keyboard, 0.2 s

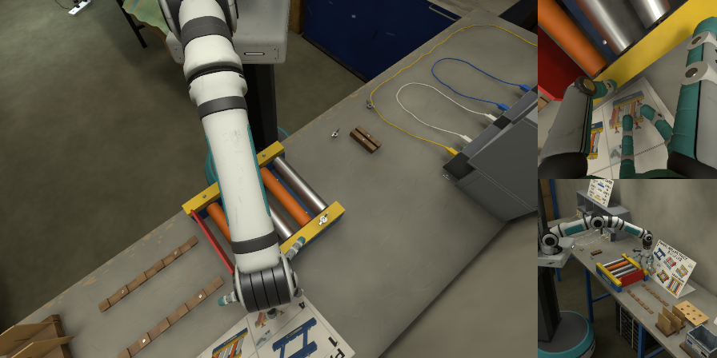R -33 613 32, -1 100 3, 58 3 -81, 50, tips 0 -39 149, 112 -36 130, 18 24 146, -17 25 147, -111 -36 131. Camera 721, -6 90 44, 100 7 0

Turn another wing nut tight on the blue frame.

> f1 w3 x17 thumb 0 2 -1
